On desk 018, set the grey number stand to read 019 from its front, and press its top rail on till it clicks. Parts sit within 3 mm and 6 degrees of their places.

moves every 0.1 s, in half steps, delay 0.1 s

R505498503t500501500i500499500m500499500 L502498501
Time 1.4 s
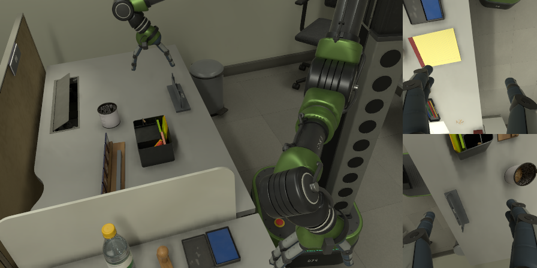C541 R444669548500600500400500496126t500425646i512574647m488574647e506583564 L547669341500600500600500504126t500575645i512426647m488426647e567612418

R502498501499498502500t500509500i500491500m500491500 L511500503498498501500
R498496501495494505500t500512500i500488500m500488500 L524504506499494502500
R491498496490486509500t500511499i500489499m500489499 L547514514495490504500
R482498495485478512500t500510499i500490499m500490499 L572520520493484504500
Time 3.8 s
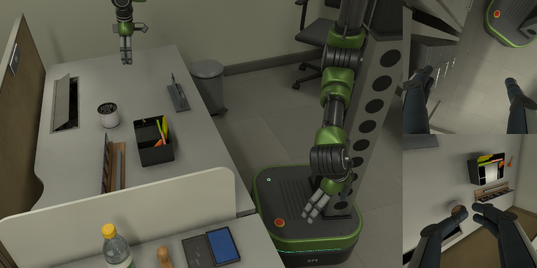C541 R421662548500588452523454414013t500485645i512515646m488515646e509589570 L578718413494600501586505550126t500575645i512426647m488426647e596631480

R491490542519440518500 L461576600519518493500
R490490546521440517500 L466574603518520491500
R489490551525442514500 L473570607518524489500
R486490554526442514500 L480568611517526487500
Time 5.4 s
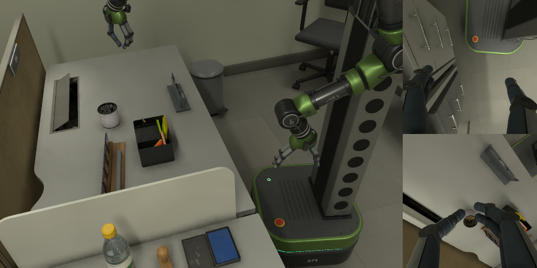C541 R413657572506600498589494456015t500483645i512516647m488516647e511593573 L572725469489599500599511503126t500575645i512426647m488426647e634622473

L488452503500496515500
L494474502500498508500
hold
hold
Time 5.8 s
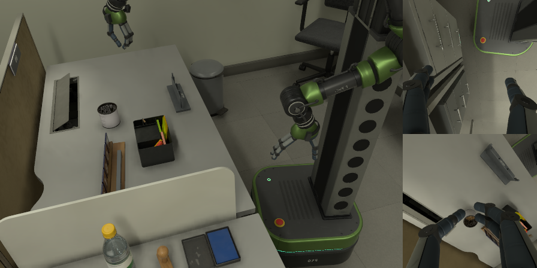C541 R413658572506600497589494455015t500483645i512516647m488516647e511593573 L570719469483599499598517504126t500575645i512426647m488426647e638620473

hold
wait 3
R504498501
hold
hold
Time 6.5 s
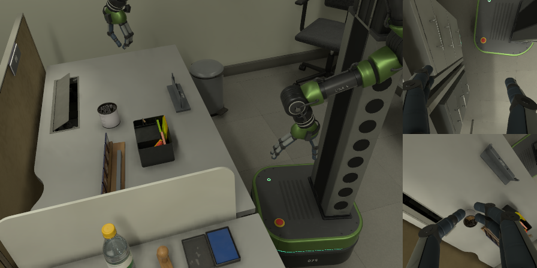C541 R413658572506600497589494455015t500483645i512516647m488516647e511593573 L570719469483598499598517504126t500575645i512426647m488426647e638620473

R504498499
hold
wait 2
B500499504
B501495513
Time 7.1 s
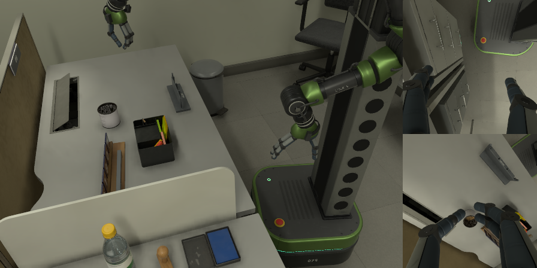C541 R413658571506600497589494456015t500483645i512516647m488516647e511593573 L570719469483598499598517504126t500575645i512426647m488426647e639620473

B503490527
B505485540
B506481550
B507477559
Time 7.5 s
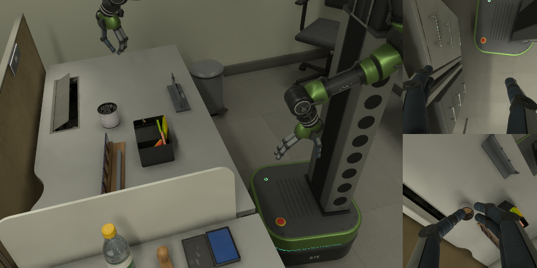C541 R407657554506600498594494466015t500483645i512516647m488516647e504593568 L575719471483598497597517515126t500575645i512426647m488426647e642620482

B508475567
B509474572
B509473574
L502500499 B509473574
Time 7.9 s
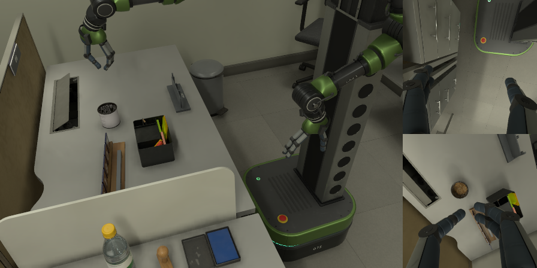C541 R401658522506600499599494487015t500483645i512516647m488516647e493593555 L583719476484598494592517536126t500575645i512426647m488426647e646620501

B509474571
B509476565
B507479558
B505482549
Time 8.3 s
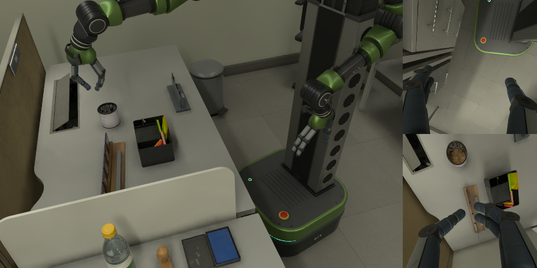C541 R401658490506600501600494507015t500483645i512516647m488516647e485593541 L589719482486598490583517553126t500575645i512426647m488426647e646620519

R504496501 B504486537
B503491524
B501496511
hold
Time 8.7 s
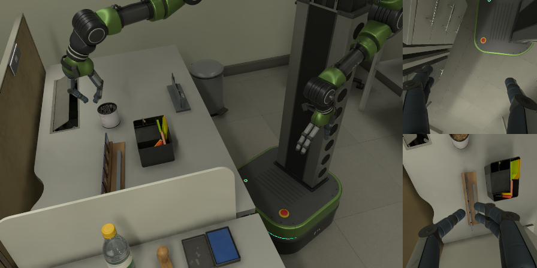C541 R403658478506600501599494515015t500483645i512516647m488516647e483593536 L591719485486598489578517560126t500575645i512426647m488426647e645620527

hold
hold
hold
hold
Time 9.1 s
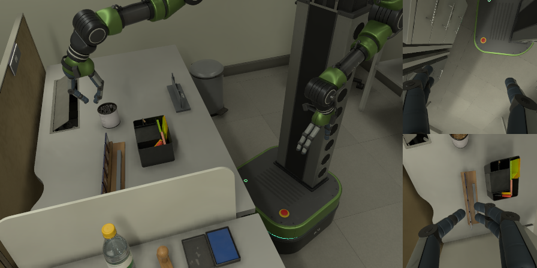C541 R404657478506600501599494515015t500483645i512516647m488516647e483593536 L591719485486598489578517560126t500575645i512426647m488426647e645620527

hold
R502504501 L501504502
R502512501e499512498 L502514501e499516498
R502526501e499526498 L502528501e500530500
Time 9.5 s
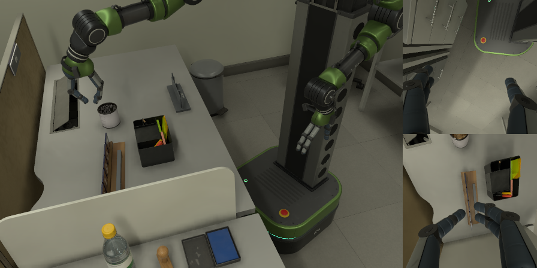C541 R404658478506600501599494515015t500483645i512516647m488516647e483594536 L591720485486598489578517560126t500575645i512426647m488426647e645620526

R502540501e498542499 L502542499e500544500
R502552501e498548499 L500552500e498552499
R502564501e498548499 L500564500e495556495
R502562501e498548499 L501562502e495556495
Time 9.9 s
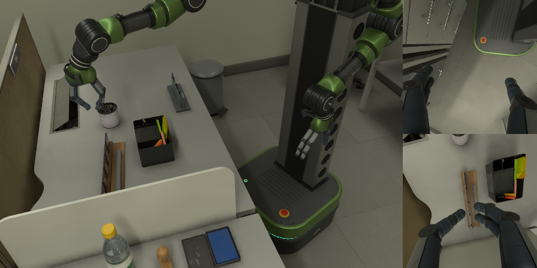C541 R404667478506600501599494515015t500483645i512516647m488516647e483601536 L591729485486598489578517560126t500575645i512426647m488426647e645628526

R502556501e498548499 L502558501e497554497
R501548502e498550499 L502550501e500552500
R501548502e498550499 L502550501e500554500
R501548504e498552499 L501550502e500554500
